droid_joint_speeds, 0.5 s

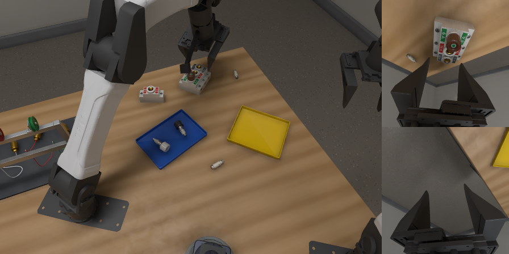R joints 2 25 76 80 92 -1, 398 -296 915, -1 -3 -100, -5 100 -3, 75. L joints 22 45 54 64 92 6, 510 120 867, 28 -7 -96, 27 96 1, 63. Camera -72 20 1400, 55 12 -83, 21 -98 0

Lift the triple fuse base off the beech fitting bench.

[0.00, 0.00, 0.00, 0.00, 0.00, 0.00, 0.00, -0.03, 0.08, 0.07, -0.15, 0.00, 0.01, 0.16]
